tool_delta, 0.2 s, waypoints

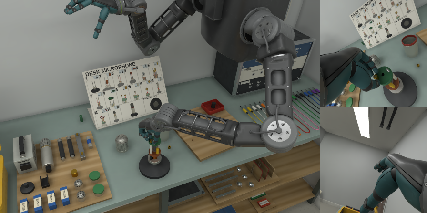R -251 380 926, -57 57 -59, -59 -79 -19, 96, tips 15 -12 123, 21 106 124, 4 106 125, -13 107 122. L -21 824 826, 1 100 0, 66 -1 -75, 17, tips 15 -31 124, 24 -63 125, 7 -63 125, -10 -41 66. Base. Camera 1009, 1 62 78, 100 -2 0

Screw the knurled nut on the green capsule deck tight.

R500500500500500500500t500500500 L500500500501500452501t500500500i500500500m500500500r500500500 B500500500
